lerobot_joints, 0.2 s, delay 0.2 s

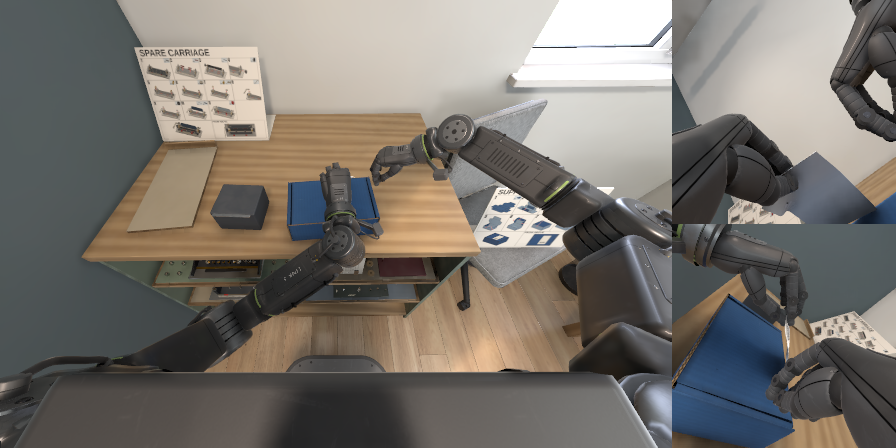R joints 69 46 -71 89 110 -54 -47, 558 -113 927, 7 24 -97, 23 94 24, 0, tips 12 43 103, 22 41 103, 3 40 104, -10 42 102, -23 44 91. L joints 23 7 -56 110 -62 -69 65, 539 -10 961, 86 9 -50, -50 -5 -87, 0, tips 11 -35 104, 16 -42 105, 3 -45 106, -10 -40 101, -23 -40 92. Torso joints 680. Base. Head 0 54. Camera 126 -1 1340, 58 0 -82, 0 -100 0
{"right_j1.pos": 69.1, "right_j2.pos": 46.0, "right_j3.pos": -70.7, "right_j4.pos": 88.6, "right_j5.pos": 109.9, "right_j6.pos": -53.7, "right_j7.pos": -47.3, "right_grip.pos": 0, "right_thumb_x.pos": 12.1, "right_thumb_y.pos": 43.0, "right_thumb_z.pos": 102.6, "right_index_x.pos": 21.5, "right_index_y.pos": 41.3, "right_index_z.pos": 103.3, "right_middle_x.pos": 2.7, "right_middle_y.pos": 40.2, "right_middle_z.pos": 104.4, "right_ring_x.pos": -10.3, "right_ring_y.pos": 41.7, "right_ring_z.pos": 101.9, "right_little_x.pos": -22.9, "right_little_y.pos": 43.8, "right_little_z.pos": 91.3, "left_j1.pos": 23.1, "left_j2.pos": 7.2, "left_j3.pos": -55.5, "left_j4.pos": 110.3, "left_j5.pos": -62.3, "left_j6.pos": -68.8, "left_j7.pos": 65.0, "left_grip.pos": 0, "left_thumb_x.pos": 11.2, "left_thumb_y.pos": -34.6, "left_thumb_z.pos": 103.7, "left_index_x.pos": 15.6, "left_index_y.pos": -42.2, "left_index_z.pos": 105.2, "left_middle_x.pos": 3.5, "left_middle_y.pos": -44.7, "left_middle_z.pos": 105.6, "left_ring_x.pos": -10.2, "left_ring_y.pos": -40.2, "left_ring_z.pos": 101.1, "left_little_x.pos": -22.9, "left_little_y.pos": -40.0, "left_little_z.pos": 91.8, "t1.pos": 679.8, "forward.pos": 0.0, "left.pos": 0.0, "turn_left.pos": 0.0, "pan.pos": -0.1, "tilt.pos": 54.5}

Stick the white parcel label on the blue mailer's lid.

{"right_j1.pos": 69.1, "right_j2.pos": 46.0, "right_j3.pos": -70.7, "right_j4.pos": 88.6, "right_j5.pos": 109.9, "right_j6.pos": -53.7, "right_j7.pos": -47.4, "right_grip.pos": 33, "right_thumb_x.pos": 7.7, "right_thumb_y.pos": 17.7, "right_thumb_z.pos": 104.6, "right_index_x.pos": 22.9, "right_index_y.pos": 60.8, "right_index_z.pos": 103.1, "right_middle_x.pos": 1.2, "right_middle_y.pos": 58.0, "right_middle_z.pos": 105.5, "right_ring_x.pos": -10.5, "right_ring_y.pos": 60.8, "right_ring_z.pos": 102.1, "right_little_x.pos": -23.2, "right_little_y.pos": 59.8, "right_little_z.pos": 92.1, "left_j1.pos": 20.7, "left_j2.pos": 7.7, "left_j3.pos": -56.9, "left_j4.pos": 111.9, "left_j5.pos": -64.6, "left_j6.pos": -69.6, "left_j7.pos": 65.5, "left_grip.pos": 0, "left_thumb_x.pos": 12.4, "left_thumb_y.pos": -45.9, "left_thumb_z.pos": 99.6, "left_index_x.pos": 16.5, "left_index_y.pos": -33.1, "left_index_z.pos": 101.3, "left_middle_x.pos": 3.6, "left_middle_y.pos": -42.6, "left_middle_z.pos": 104.6, "left_ring_x.pos": -10.2, "left_ring_y.pos": -39.9, "left_ring_z.pos": 101.0, "left_little_x.pos": -23.0, "left_little_y.pos": -39.9, "left_little_z.pos": 91.8, "t1.pos": 679.8, "forward.pos": 0.0, "left.pos": 0.0, "turn_left.pos": 0.0, "pan.pos": -0.1, "tilt.pos": 54.4}
